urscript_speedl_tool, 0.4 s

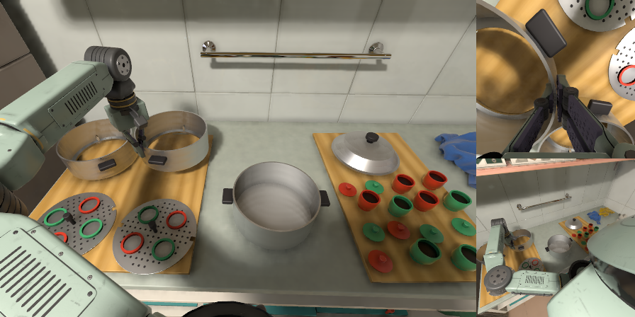R -285 438 500, -1 100 -1, -70 -1 -71, 3. Base. Camera 559, 0 69 72, 100 0 0

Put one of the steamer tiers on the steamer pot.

speedl(in_tool([0.072, -0.027, -0.160, 0.00, 0.00, -0.26]), a=5)
rq_move(254)
set_base([0.000, 0.000, 0.000])
